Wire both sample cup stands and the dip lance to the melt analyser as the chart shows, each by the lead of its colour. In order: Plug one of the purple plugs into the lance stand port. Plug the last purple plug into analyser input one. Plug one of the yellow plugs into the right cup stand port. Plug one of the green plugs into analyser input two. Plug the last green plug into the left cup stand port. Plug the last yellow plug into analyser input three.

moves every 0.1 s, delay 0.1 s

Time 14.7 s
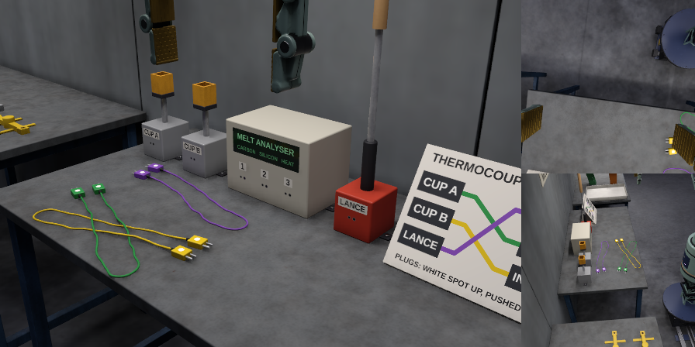C523 R490536403500600500426500568176e378418419

hold
B500501504
B500504513
B500509527
B500514541
B501517553
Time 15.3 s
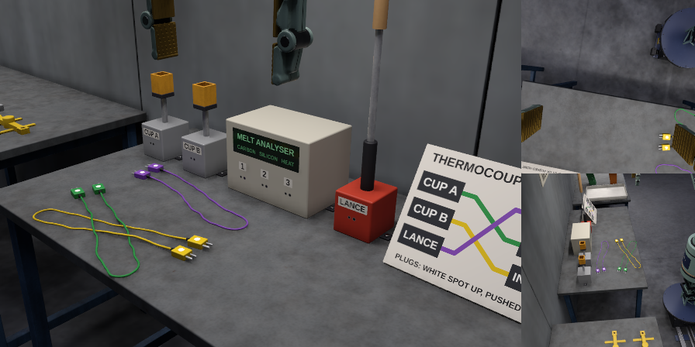C523 R490536415500600501423499564176e377418423

B501520562
B502523570
B504525576
B506526579
B507526579
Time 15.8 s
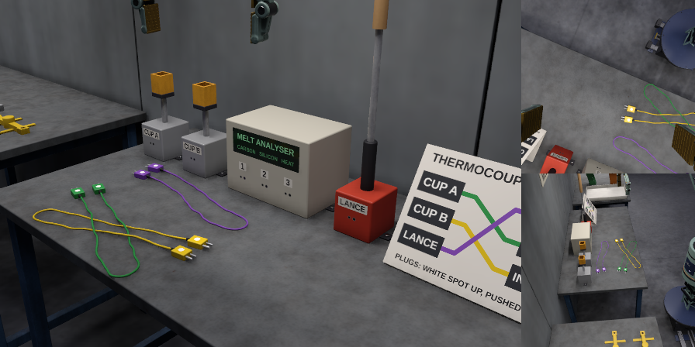C523 R478536470500600500410500543176e368418449

B508525577
B509522572
B509519564
B508516555
B507512544
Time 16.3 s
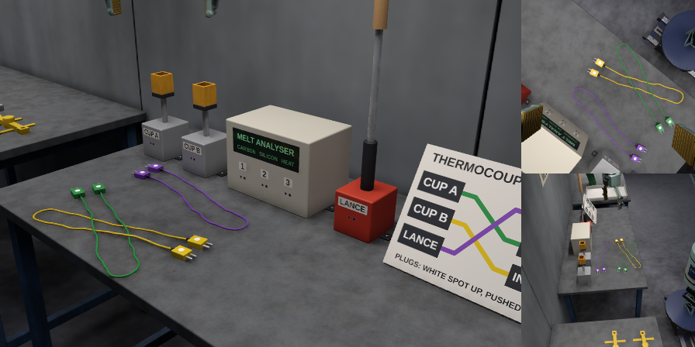C523 R453536526500600499402501519176e351418479

B505508530
B503504516
hold
hold
hold
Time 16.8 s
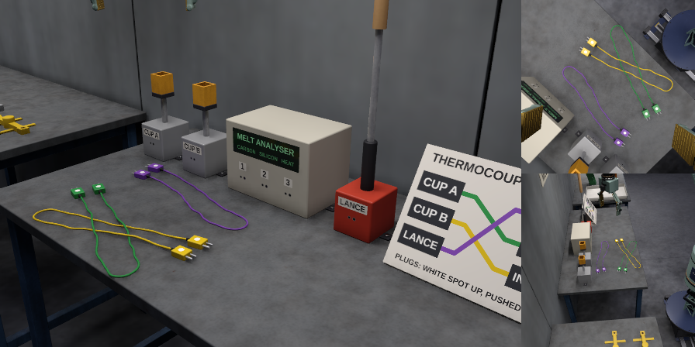C523 R444536542501600499401501511176e344417489

hold
hold
hold
R499505503500498500494
R499511507501496500477
R498520513501494500500
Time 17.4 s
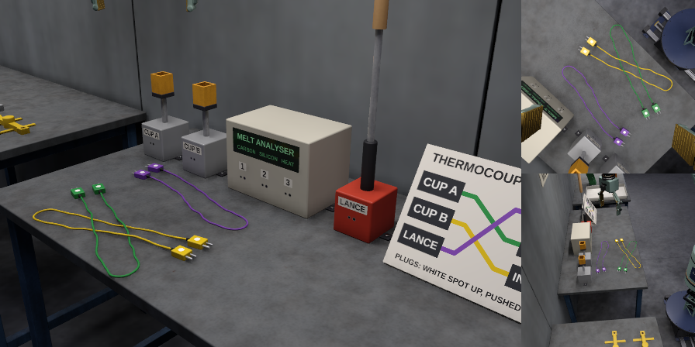C523 R444537542500600500401500511176e344418489

R497528518502491500460
R495538524502488500470
R495543527503486500460
R495546530503485500500
R494546529504484500464
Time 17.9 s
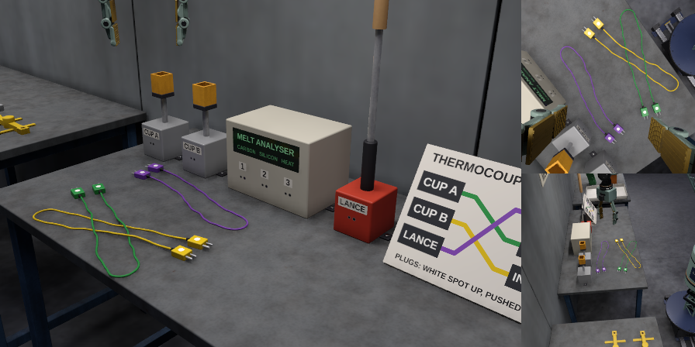C523 R442553552499600502400499493114e349422495

R494546530504484500500
R494546529504485500460
R495546530504485500500
R495547530505485500475
R494546530505484500500
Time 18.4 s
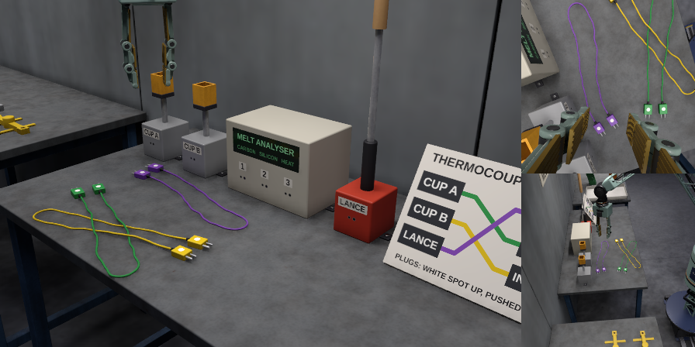C523 R439577567496600506406499465054e358431507

R494546529504485501493
R494546530504485501500
R495547530504485501500
R495546529504484501500
R495545529504485501500
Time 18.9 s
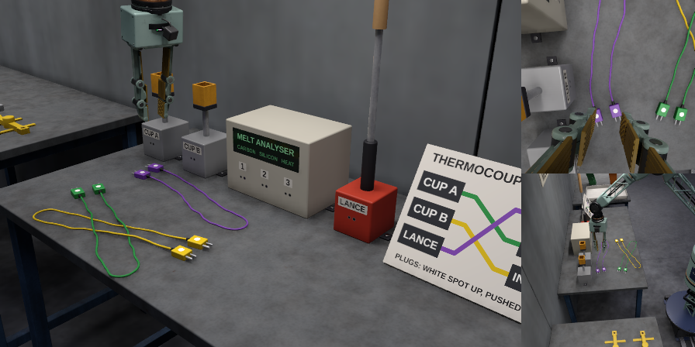C523 R436601583491599509420499440038e368445520

R495541527504487501500
R496533522503489500500
R497524515503492500500
R498515510502495500500
R499506504
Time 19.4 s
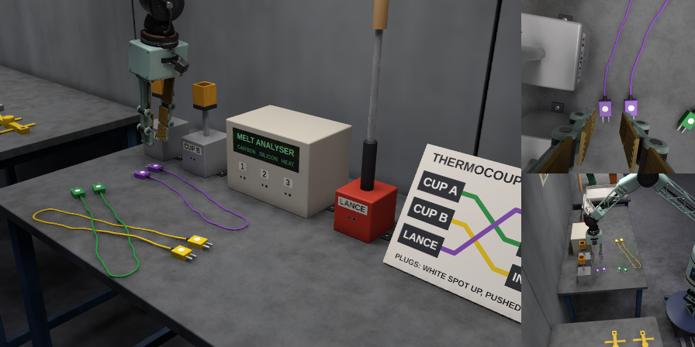C523 R434620595487599510435499424038e375459531

R500502502
hold
hold
R500509500500502499500
R500518500498503497503
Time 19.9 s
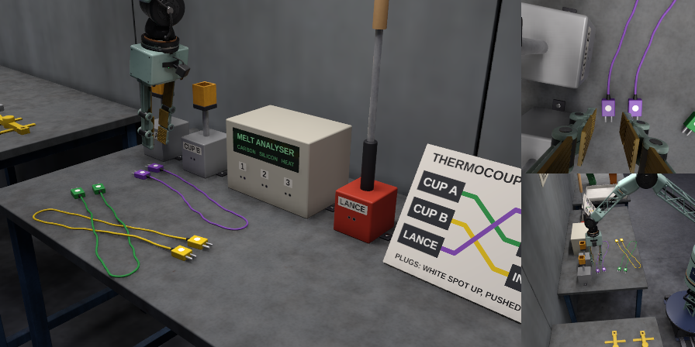C523 R434622596487599511436500423038e376460532

R500529500497504496500
R499532501497505496500
R500529500498504497500
R500522500
R500513499
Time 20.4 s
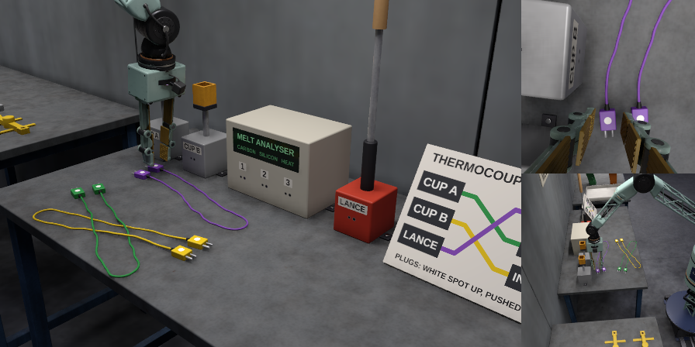C523 R434635596491599508431500427041e377467537

R500509500
R500506500
hold
hold
R500499501500500500460
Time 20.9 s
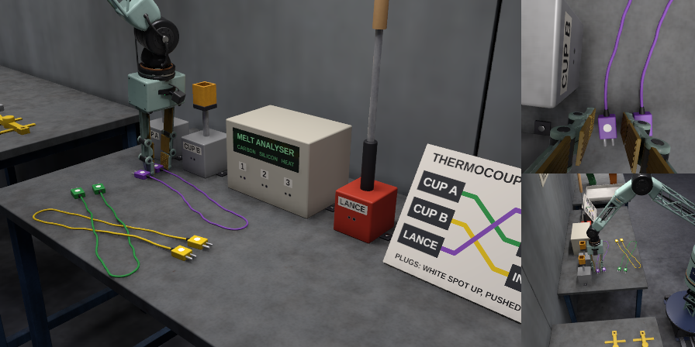C523 R434640596492599507431500427041e378469538

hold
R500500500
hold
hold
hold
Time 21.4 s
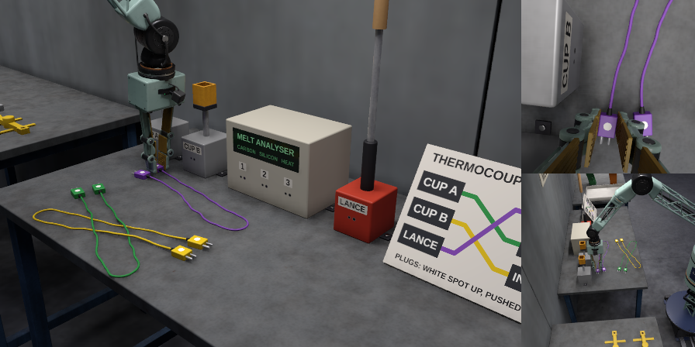C523 R434640596492599507431500427025e378469538

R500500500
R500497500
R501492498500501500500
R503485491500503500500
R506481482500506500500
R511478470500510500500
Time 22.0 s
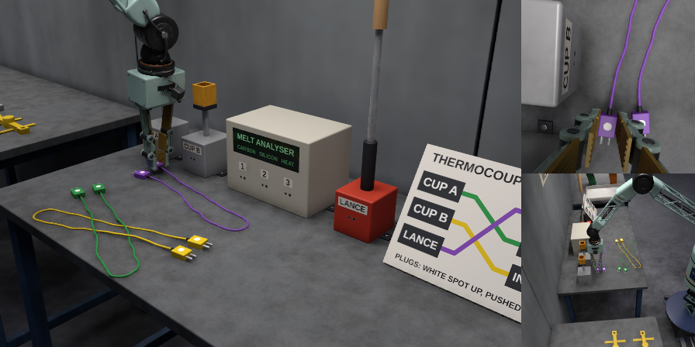C523 R434636595493599508430500429025e377466537

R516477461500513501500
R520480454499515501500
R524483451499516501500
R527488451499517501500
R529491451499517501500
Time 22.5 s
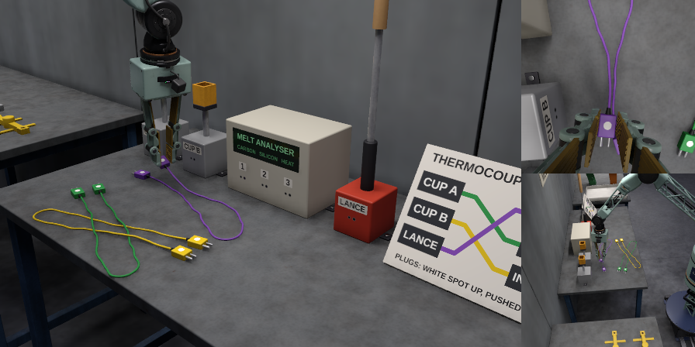C523 R443626575495599510415501447025e379456521

R530496451498517500500
R532498451498517500500
R534499453498517499500
R536500455499517499500
R537500456499517499500
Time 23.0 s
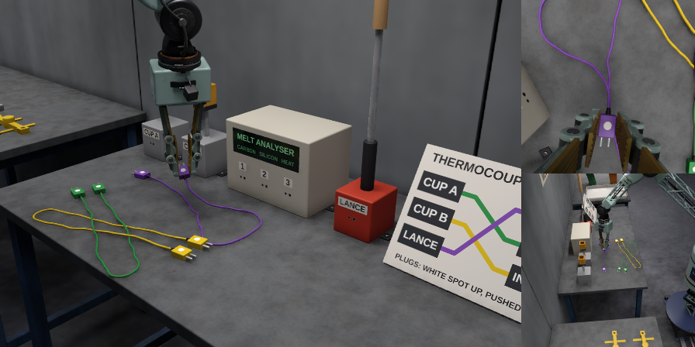C523 R459623550497599511403499476025e387455505

R540500457499517499500
R541501459499517499500
R542501460498517499500
R544500462498517499500
R546501464499517499500
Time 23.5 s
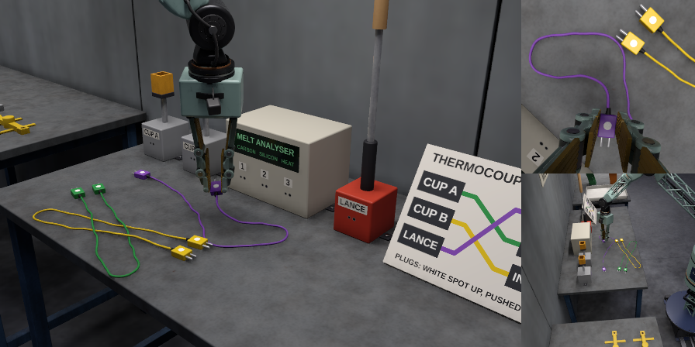C523 R479623528499599511400499506025e397460491

R547501466499517498500
R548501467499517498500
R549502470499517498500
R550503471499517498500
R552506474500517497500
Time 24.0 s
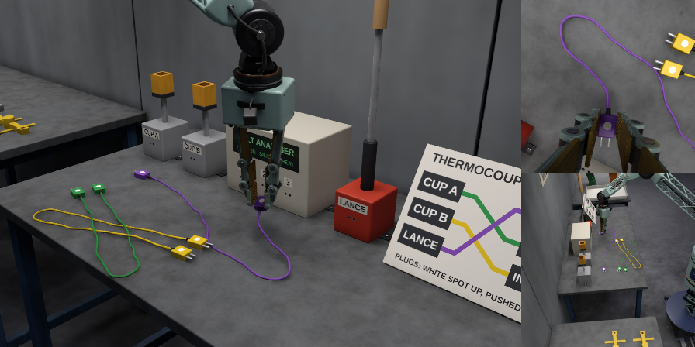C523 R504623510502599510407498536025e408471481

R552508476500517497500
R551511479500516498500
R548512484499514498500
R539511491499511497500
R530509497499508496500
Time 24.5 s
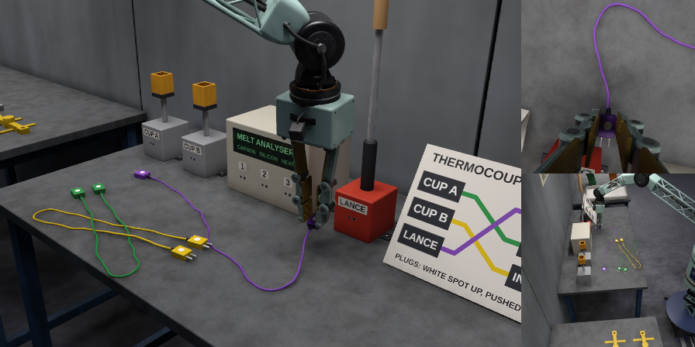C523 R530627498503600509421497561025e421493474

R518505500500505497500
R509503502
R503502503
R501500502
R500500501500500499500
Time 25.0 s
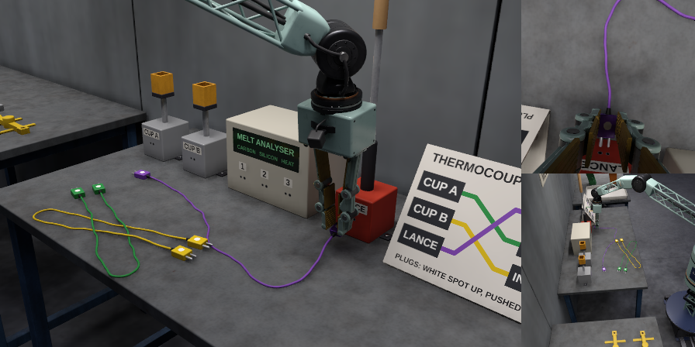C523 R538630497506599508426499568025e425502474

hold
hold
R502498502495500504500
R504497504491500509500
R504498505489500510500
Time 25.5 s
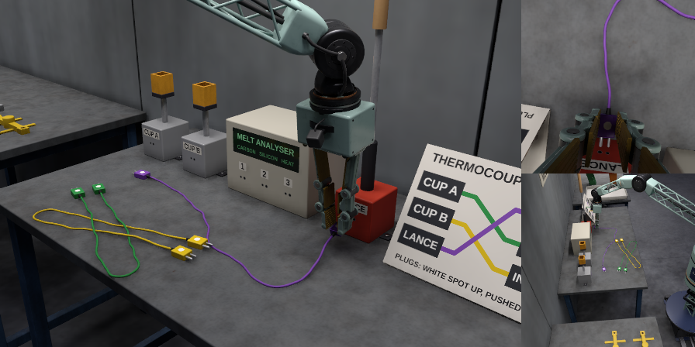C523 R539630497506600506426500568025e425502475

R502501503491500508500
R502499503493500505500
R504500502494500505500
R501500502494500505500
R500502503496500504500
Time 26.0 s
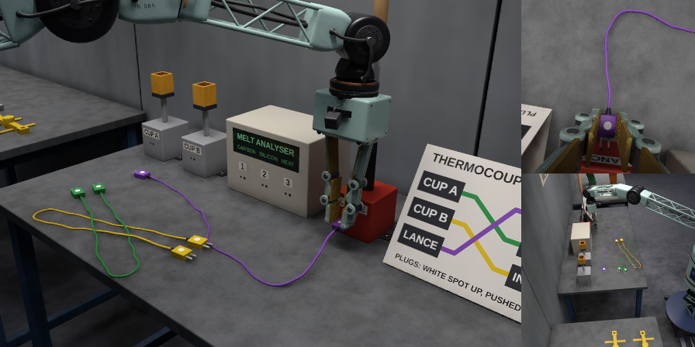C523 R541628499494600492426500568025e431528483

R499500504e507562505
R484527502500501506500
hold
R490492495498500501500
hold
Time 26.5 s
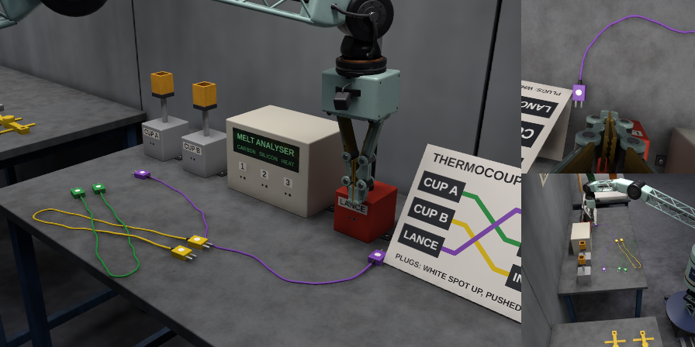C523 R545610499506600498426506567000e428513480

R491516501
R498485498499501500515
R499506499501501501500
R491501491503501498500
R489494488505500496500
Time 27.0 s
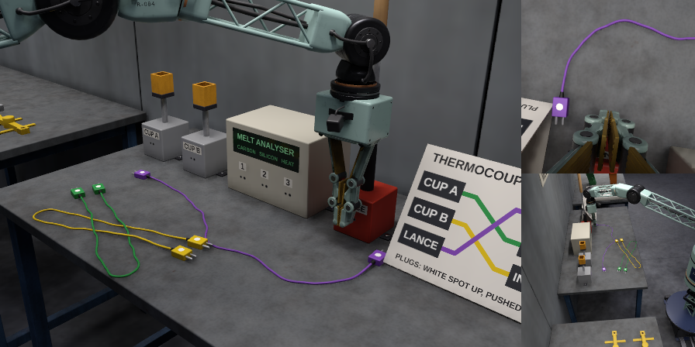C523 R542629499497600495426501567008e430523481

R489492484508500494518
R492486477511499492500
R497480471512499490514
R510482469511499491500
R521488470510498493500
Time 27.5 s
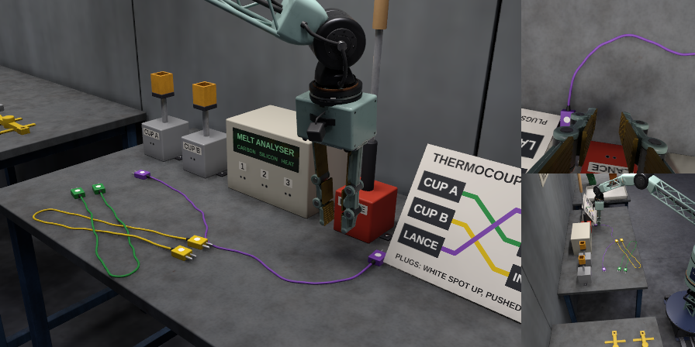C523 R538624489509599509425501566038e422494469

R527492473508498495500
R524496479505499496500
R515498490
R505500498
hold
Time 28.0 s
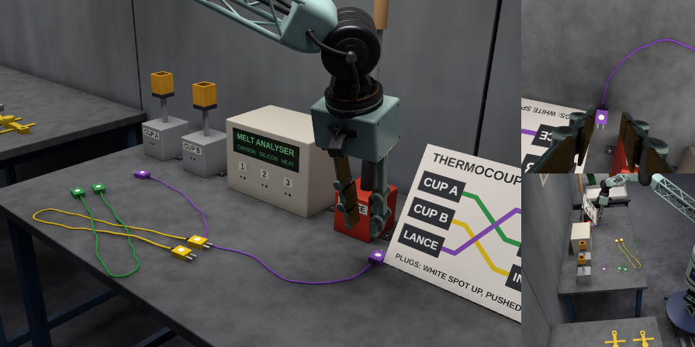C523 R548620477517596521424499565038e424496457

hold
R502506501
R506514503
R510526504500499500500
R512531506
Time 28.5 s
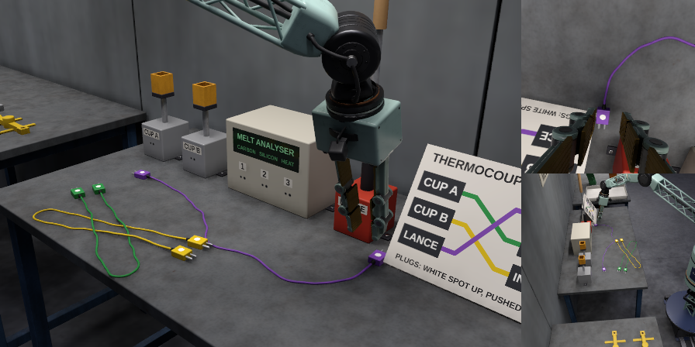C523 R549622478517596520424500565038e425498457

R510530505500499500500
R507524504
R504518501
R502516501
R501512501
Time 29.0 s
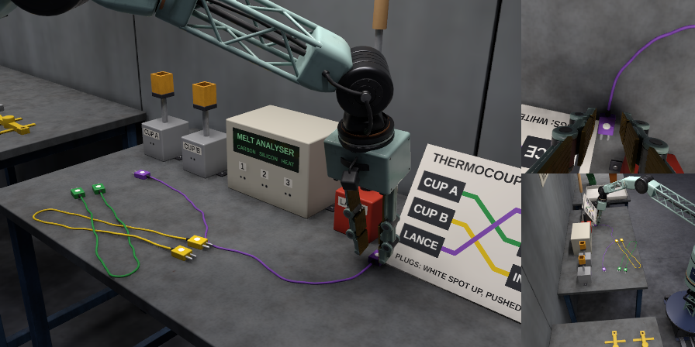C523 R554636480516597520423499563038e430512458

R501508501
R500504500
hold
hold
R500500500499500500462
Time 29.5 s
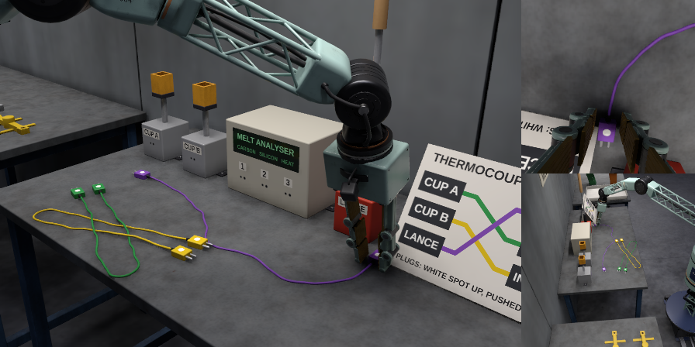C523 R554639480517596521423500564038e430514458

hold
hold
hold
hold
hold
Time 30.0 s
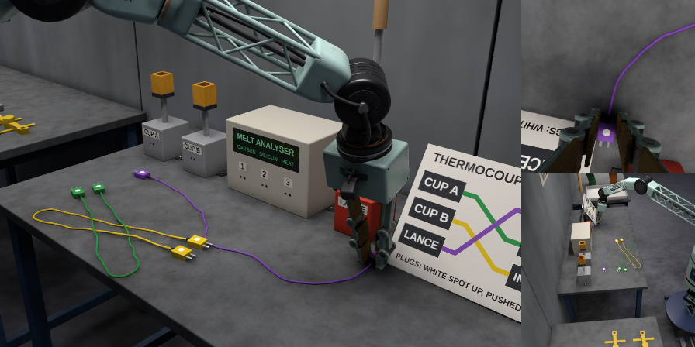C523 R554639480517597520423500564025e430513459

hold
R498500500
R494500501
R488500503
R482500506
R478500509500500500500
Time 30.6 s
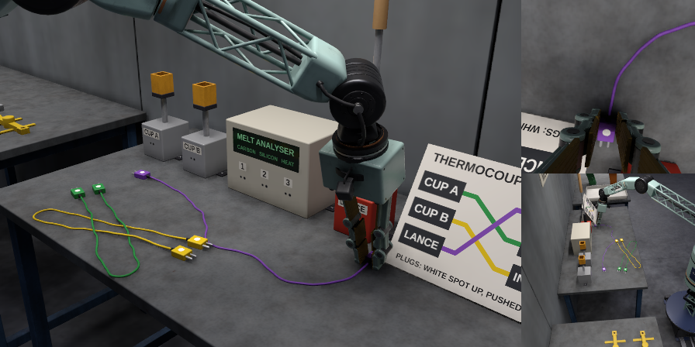C523 R552639481517596520423500564025e429510459

R477500510
R481500508
R487500505500499502510
R494500503
R498500501500500501500
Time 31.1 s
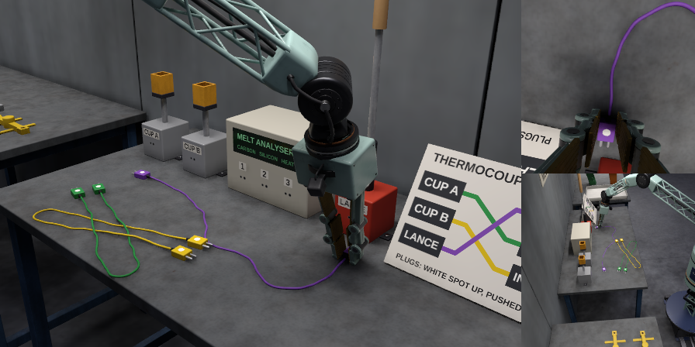C523 R542639485518596520423501564025e425498461

hold
R500500500
hold
hold
hold
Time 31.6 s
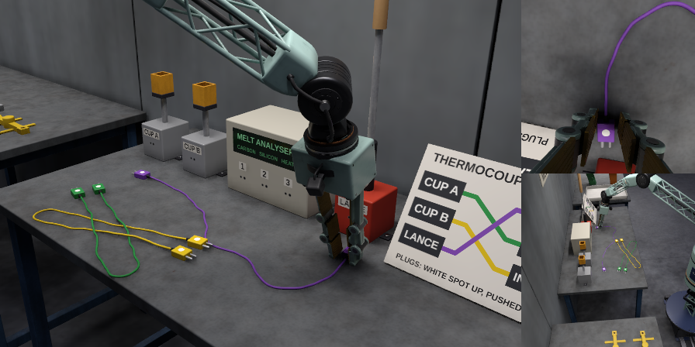C523 R541639485517596520423501564035e425498462

R501500501
R504500505
R507500509
R506501508
hold
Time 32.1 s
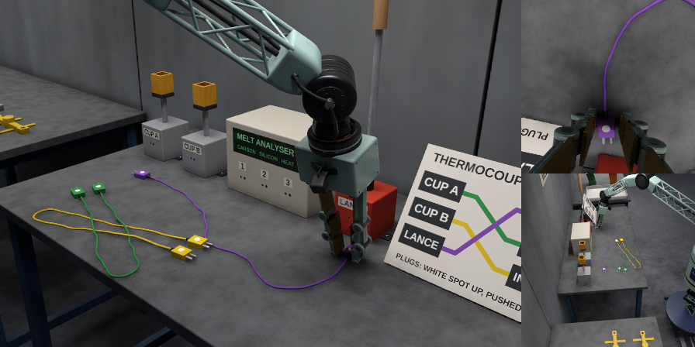C523 R543639487517597520423500564035e426500463

hold
hold
R502500501500492500500
R505499502500485500500
R504500501500488500500
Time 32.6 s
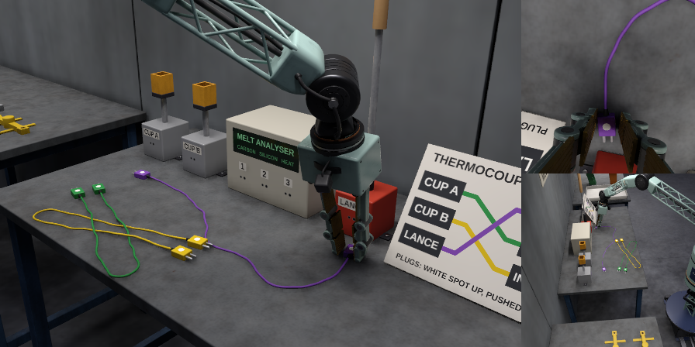C523 R544639488516597521418501558035e426502463

hold
hold
R501500500501500500465
hold
hold
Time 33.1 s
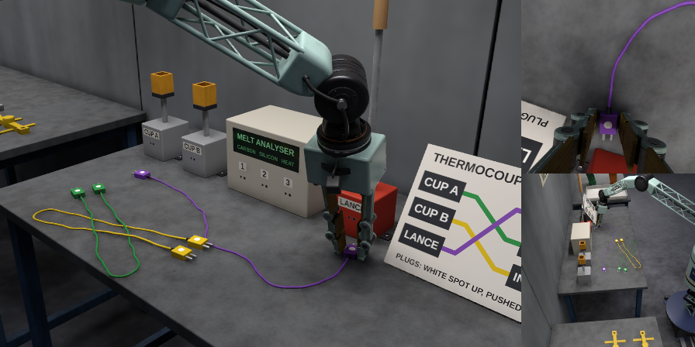C523 R545639488514596522414500552035e427505462

hold
R500500500
hold
R500499500
R499496501
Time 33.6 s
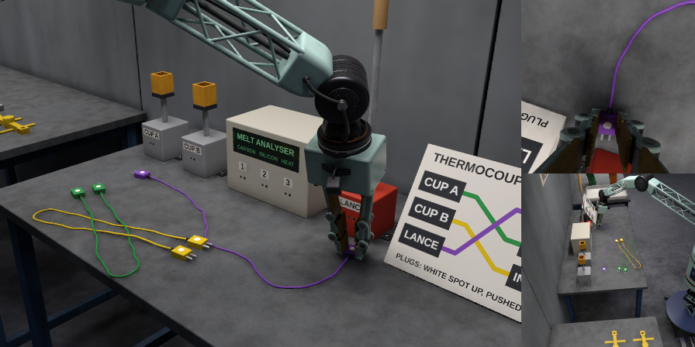C523 R545639488514596523414500552025e428505462

R498491502500501500500
R494485507500505500500
R490482512499509500500
R488482517499512500500
R487485519499512501500
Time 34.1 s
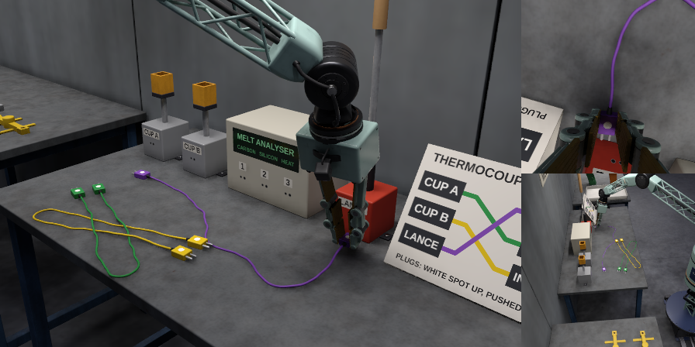C523 R542633492517596522419501559025e425498464

R490492515499508501500
R494496510500504501500
R499498505500502501500
hold
hold
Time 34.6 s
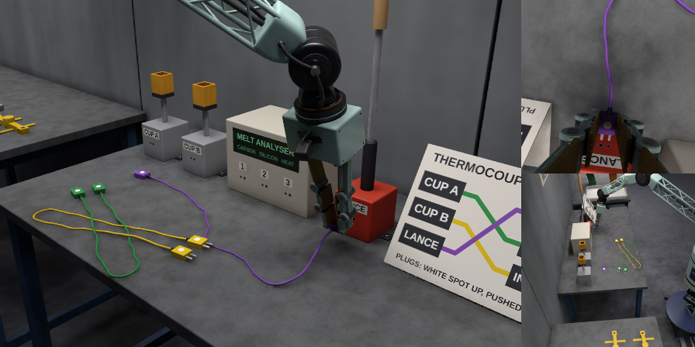C523 R539629497518597519427501568025e421490469

hold
R499500500
hold
R501500501
R503500504
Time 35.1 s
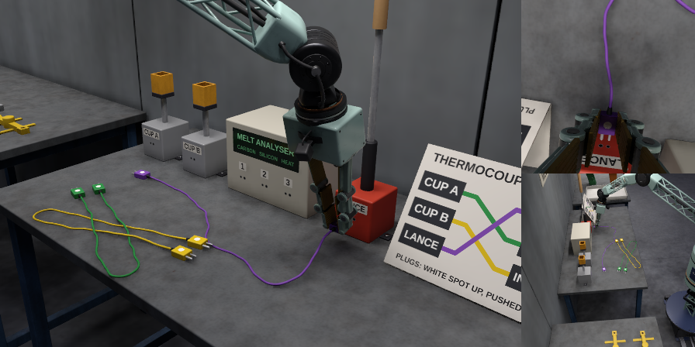C523 R539630497518597519427501568025e421491469

R505500506
R506500508
R508499508501500500500
R508500508
R508501509
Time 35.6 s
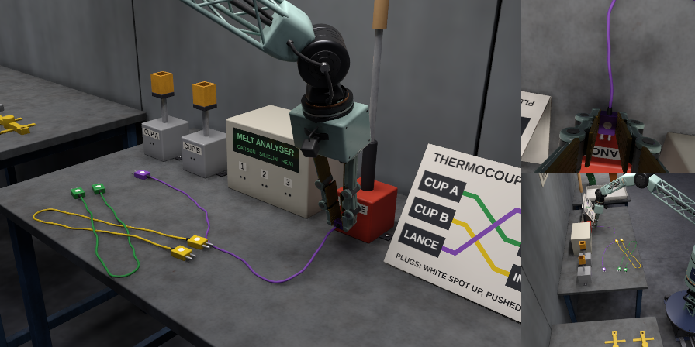C523 R541630500516597518427500568025e422494471

R508501510501500498500
R508500509
hold
R502500503
R500501499
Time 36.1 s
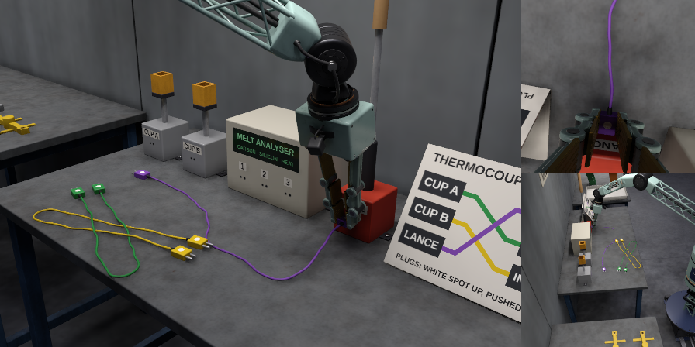C523 R543630503517597519426500568025e424498472

R498500498
hold
hold
R500500501
R501500502501499500513
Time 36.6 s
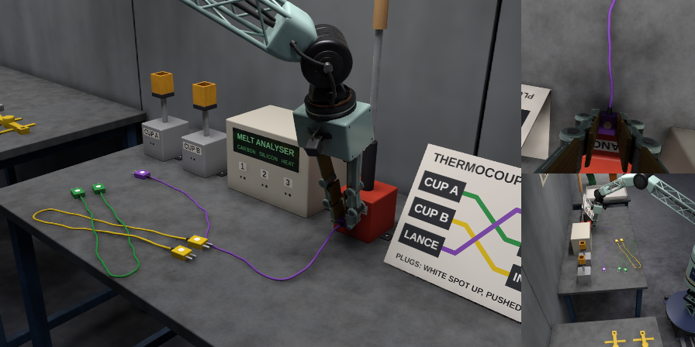C523 R543630503518596519427500568025e423496472

hold
hold
hold
hold
R499497499
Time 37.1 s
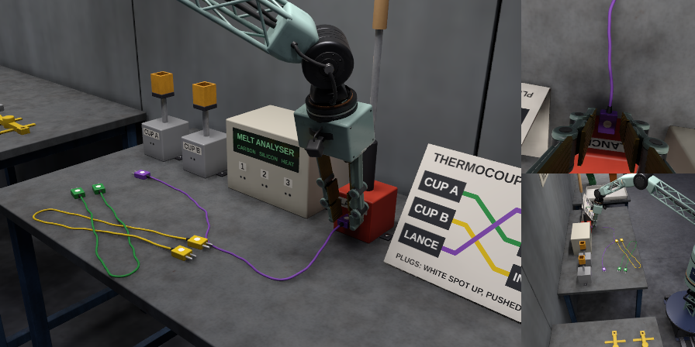C523 R543630503518596520426500567038e423497472

R498494498
R494489494500499500500
R488486490500496500500
R477486488500492500500
R467487489500488501500
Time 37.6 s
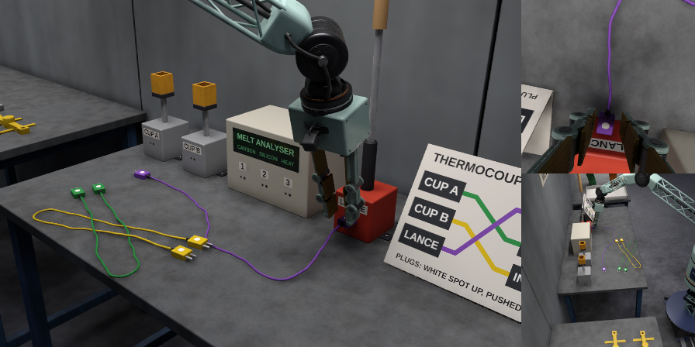C523 R540625500518596520424500565038e421491470

R457491494500484501500
R451495501499482501500
R447498512499481502500
R447499521499481503500
R449500526500480503500
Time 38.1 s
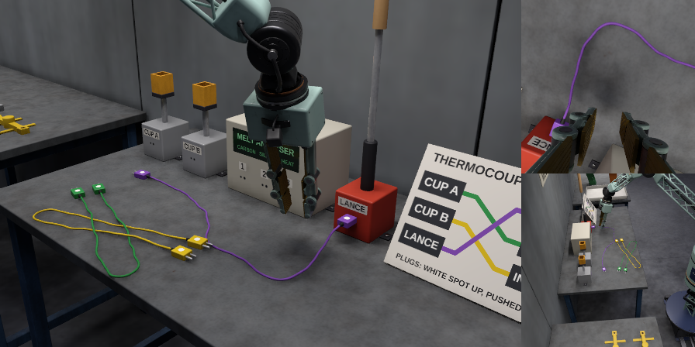C523 R516622501513596524408502540038e411473468

R450500530500480503500
R453500533500480503500
R455500536499480503500
R456500537500480503500
R456501539500480503500
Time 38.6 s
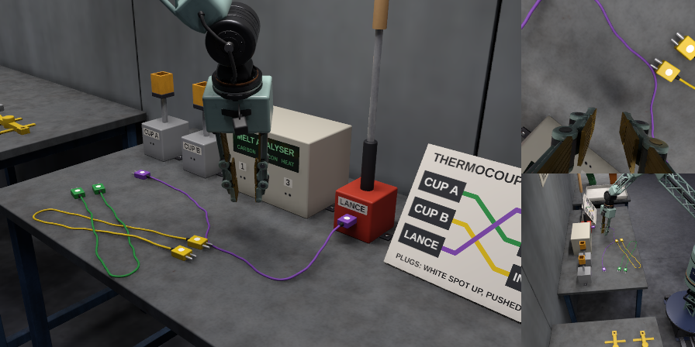C523 R492622516503597526400502506038e402462476

R457501539500480502500
R458500540500480502500
R459500541500481502500
R460500542500481502500
R460500543500480502500
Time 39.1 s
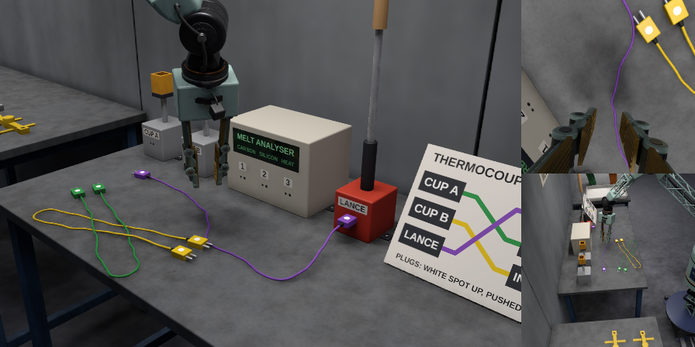C523 R470622537494597525404501472038e395457489

R460500542501480502500
R461501542501481502500
R462500542501481502500
R462500543500481502500
R462500543500481501500
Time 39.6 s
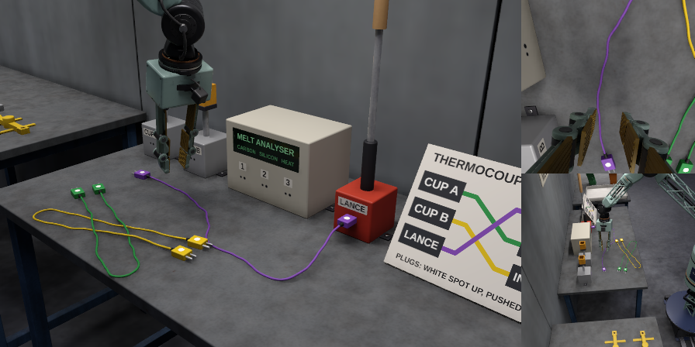C523 R449622558485597521420500441038e388455504

R463500544501481501500
R464500543501481501500
R468501539501483501500
R473500534501486501500
R482500524501490502500
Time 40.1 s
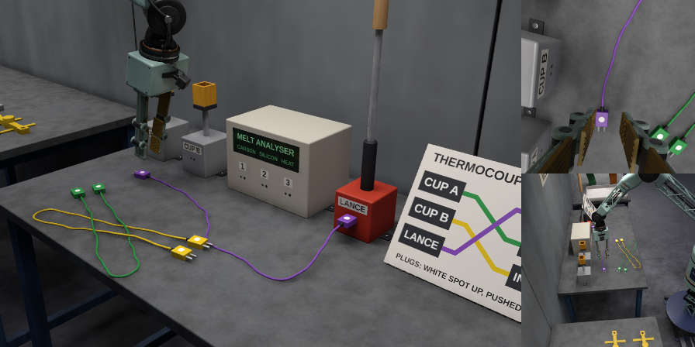C523 R431622580480597514443500418038e380456520

R489500515501494501500
R495500507501497501500
hold
hold
hold
